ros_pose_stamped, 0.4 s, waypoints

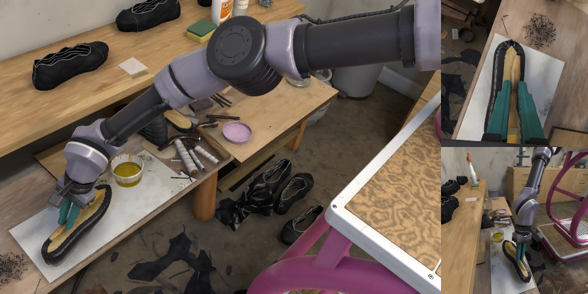R 836 321 111, 14 33 -93, 94 25 23, 11. Camera 264 489 945, 43 -55 -72, -71 -69 10
pose: {position: {x: 0.8357, y: 0.3211, z: 0.1114}, orientation: {x: -0.586, y: -0.789, z: -0.178, w: 0.045}}
gripper: {position: 0.0110}

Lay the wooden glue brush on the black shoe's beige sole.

pose: {position: {x: 0.8358, y: 0.3205, z: 0.0959}, orientation: {x: -0.589, y: -0.786, z: -0.184, w: 0.040}}
gripper: {position: 0.0005}
